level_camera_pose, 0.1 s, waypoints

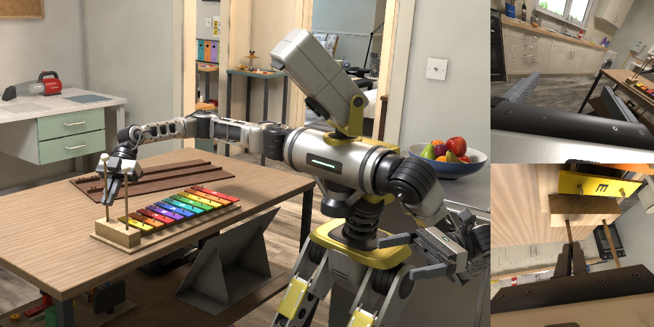R -351 543 1402, -18 68 -71, 97 -2 -26, 5. L 328 495 1015, -95 7 -31, -31 -8 95, 110. Base. Camera 1492, 1 29 96, 100 -4 0
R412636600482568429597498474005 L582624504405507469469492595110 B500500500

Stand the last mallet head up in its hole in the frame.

R412638601482568429597498474000
